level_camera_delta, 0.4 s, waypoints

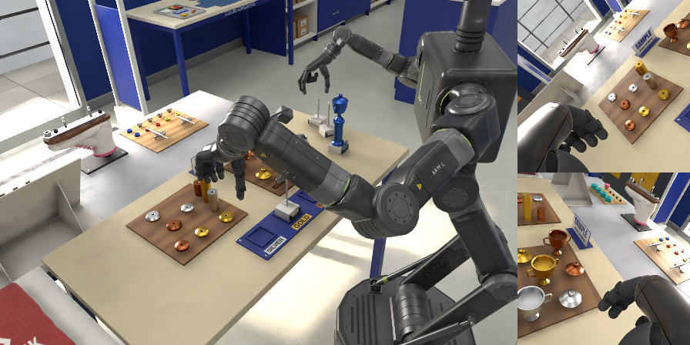R 177 724 1560, -1 94 -35, -100 -1 -1, 69, tips 15 5 124, 24 89 126, 6 89 126, -10 40 66, -22 39 60. L -94 547 741, -1 100 1, 58 1 -81, 69, tips 15 -5 124, 21 -89 126, 4 -89 125, -12 -89 122, -28 -91 108. Base. Camera 926, -3 58 82, 100 6 0

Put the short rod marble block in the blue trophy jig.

R504509509500506500506t500495500i500505500m500505500r500501499l500501500 L500500500500500500501t500501500i500500500m500500500r500500500l500500500 B500500500
